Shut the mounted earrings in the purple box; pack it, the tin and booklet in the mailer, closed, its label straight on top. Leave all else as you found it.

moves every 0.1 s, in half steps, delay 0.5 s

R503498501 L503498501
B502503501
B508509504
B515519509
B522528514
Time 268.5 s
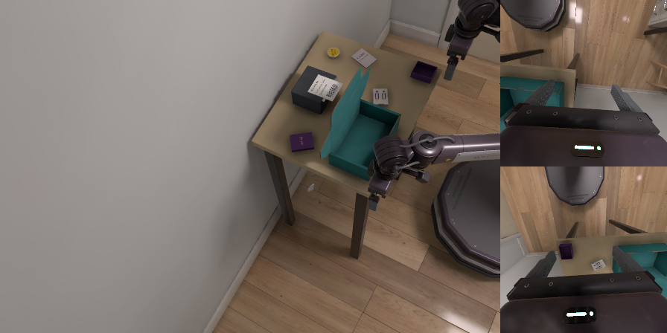C562 R604784464500600500450500414110e687762481 L545803377500600500450500414110e634763384

B528536517
B533542520
R501500496 B536547522
B538549523
B539550523
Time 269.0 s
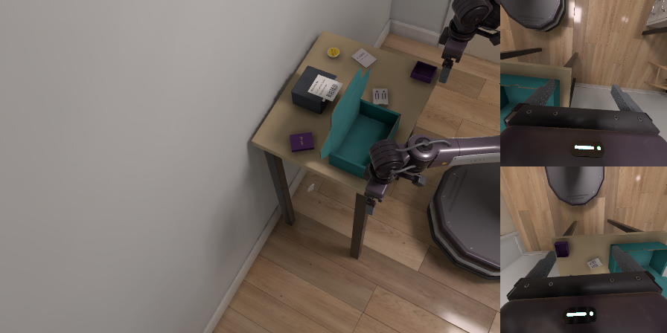C562 R598783461500600500451500413110e681762479 L540802373500600500451500413110e629763382

B538549523
B536546522
B532541520
B528536517
B523529514
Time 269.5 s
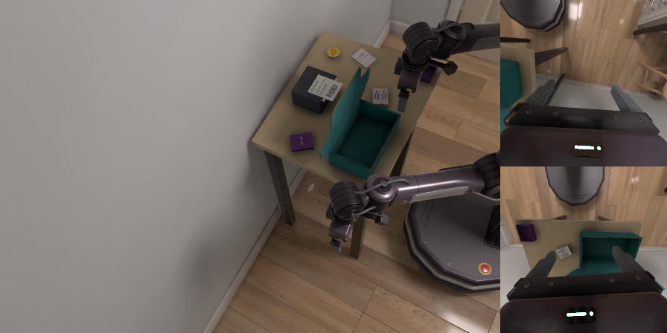C562 R565784439500600500459500409110e649762466 L514803348500600500459500409110e605763365

B516520510
B508511505
hold
hold
hold
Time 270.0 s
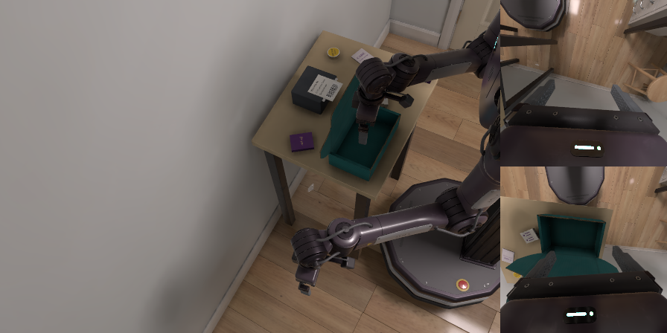C562 R537784418501600500466500406110e618762451 L494803323500600500466500406110e583763347

hold
hold
hold
L502498499
hold
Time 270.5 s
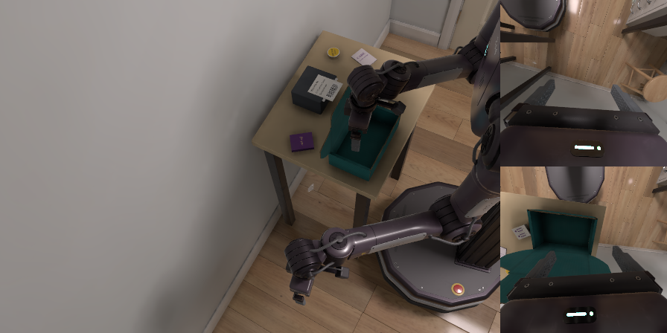C562 R534783415500600500467500406110e611762447 L492802319500600500467500406110e578763342

hold
hold
R507494508502506506460 L489500505500498506460
R509490516505512511460 L471502509498494515460
R518484532508518519460 L453504517496488528460
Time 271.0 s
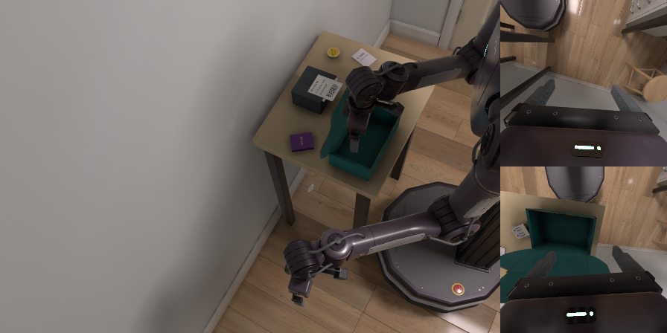C562 R532784414500600500467500406110e611762447 L490803318500600500467500406110e577763342

R528478550511524528500 L438506523495484539500
R538478570513524536460 L427504529495482545460
R541480586512518540500 L418502534497482551460
R539488593511504541500 L413500537498484555472
R535496592509490537500 L415494543500490554500
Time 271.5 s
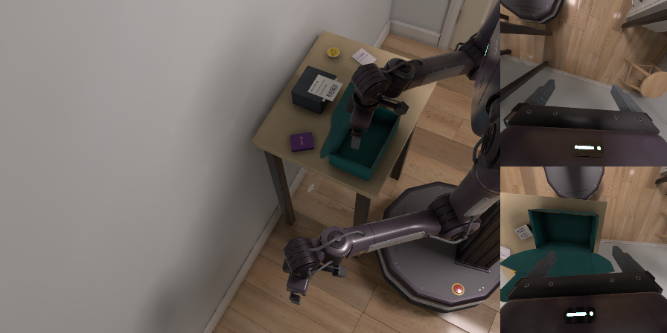C562 R535781418492600504459501409107e614763454 L484804320489599499472495404096e578763344

R529504585509478529500 L425484548505500549500
R524510576507470523500 L437476553507506544500
R520512563506468519500 L453474552509512537500
R515510548505470515500e621474465 L474472544510520526500e500498513
R512510540504474511500e595484450 L488472537509524516500e498500494
